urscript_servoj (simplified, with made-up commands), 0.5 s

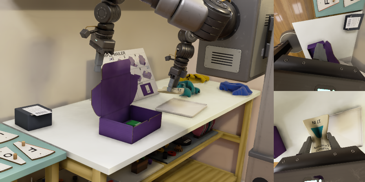R joints 90 51 -119 108 -53 -19 -43, 507 -357 927, 25 2 -97, 9 -100 0, 52. L joints 117 37 -116 123 -70 3 60, 485 256 1113, 17 1 -99, 90 -40 15, 0. Torso joints 844. Camera -382 1250 1390, 55 -80 -26, -81 -58 6
right: servoj([1.5724, 0.8946, -2.0736, 1.8880, -0.9208, -0.3357, -0.7418])
right: rq_move(134)
left: servoj([2.0338, 0.6489, -2.0189, 2.1459, -1.2299, 0.0500, 1.0457])
left: rq_move(255)
set_torso([0.844])

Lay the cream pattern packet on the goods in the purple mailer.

right: servoj([1.5580, 0.5865, -2.0125, 1.9645, -1.0776, -0.4120, -0.3282])
right: rq_move(127)
left: servoj([2.0330, 0.6498, -2.0193, 2.1467, -1.2293, 0.0486, 1.0456])
